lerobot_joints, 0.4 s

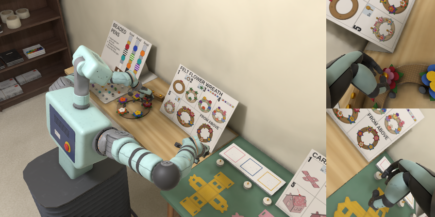R joints 76 118 -83 133 75 -38 57, 423 -386 111, 1 0 -100, 99 10 1, 21, tips 13 16 91, 14 63 91, 5 37 62. L joints 51 55 -40 113 72 -79 52, 530 158 39, 0 0 -100, -86 50 0, 2, tips 15 -28 90, 15 -48 91, 5 -36 62. Torso joints 175. Base. Camera -312 -992 1253, 48 57 -66, 77 -64 0
{"right_j1.pos": 76.0, "right_j2.pos": 117.9, "right_j3.pos": -83.2, "right_j4.pos": 133.2, "right_j5.pos": 74.7, "right_j6.pos": -37.9, "right_j7.pos": 57.4, "right_grip.pos": 26, "right_thumb_x.pos": 13.3, "right_thumb_y.pos": 16.1, "right_thumb_z.pos": 90.8, "right_index_x.pos": 13.5, "right_index_y.pos": 62.7, "right_index_z.pos": 91.5, "right_middle_x.pos": 5.1, "right_middle_y.pos": 36.5, "right_middle_z.pos": 62.3, "left_j1.pos": 50.9, "left_j2.pos": 55.2, "left_j3.pos": -40.2, "left_j4.pos": 113.3, "left_j5.pos": 72.2, "left_j6.pos": -79.0, "left_j7.pos": 51.8, "left_grip.pos": 2, "left_thumb_x.pos": 14.6, "left_thumb_y.pos": -27.9, "left_thumb_z.pos": 90.1, "left_index_x.pos": 15.3, "left_index_y.pos": -48.5, "left_index_z.pos": 91.4, "left_middle_x.pos": 5.3, "left_middle_y.pos": -36.3, "left_middle_z.pos": 61.9, "t1.pos": 174.5, "forward.pos": 0.0, "left.pos": 0.0, "turn_left.pos": 0.0}

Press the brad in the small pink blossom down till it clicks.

{"right_j1.pos": 76.0, "right_j2.pos": 117.6, "right_j3.pos": -83.1, "right_j4.pos": 132.9, "right_j5.pos": 74.8, "right_j6.pos": -38.1, "right_j7.pos": 57.4, "right_grip.pos": 26, "right_thumb_x.pos": 13.4, "right_thumb_y.pos": 15.6, "right_thumb_z.pos": 90.6, "right_index_x.pos": 13.7, "right_index_y.pos": 62.7, "right_index_z.pos": 91.5, "right_middle_x.pos": 5.1, "right_middle_y.pos": 36.6, "right_middle_z.pos": 61.9, "left_j1.pos": 49.9, "left_j2.pos": 54.3, "left_j3.pos": -40.7, "left_j4.pos": 112.2, "left_j5.pos": 70.5, "left_j6.pos": -77.6, "left_j7.pos": 50.7, "left_grip.pos": 1, "left_thumb_x.pos": 14.6, "left_thumb_y.pos": -29.4, "left_thumb_z.pos": 90.0, "left_index_x.pos": 15.3, "left_index_y.pos": -49.2, "left_index_z.pos": 91.4, "left_middle_x.pos": 5.3, "left_middle_y.pos": -36.4, "left_middle_z.pos": 61.7, "t1.pos": 174.4, "forward.pos": 0.0, "left.pos": -0.2, "turn_left.pos": 0.0}
